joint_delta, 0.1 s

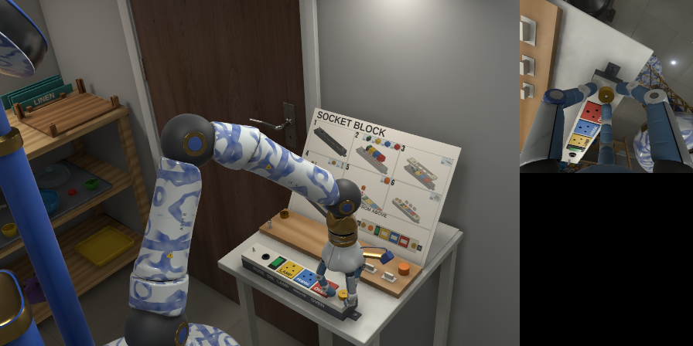R joints -36 27 -48 113 25 51 145, 468 -20 55, 0 0 -100, -99 -17 0, 34, tips 0 -25 147, 22 13 147, -22 13 147. Torso joints 495. Base. Camera -102 -731 934, 41 75 -52, 84 -53 -10

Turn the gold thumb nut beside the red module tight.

R524486533498473497378501t500500500i501500500m501499500 B500500500
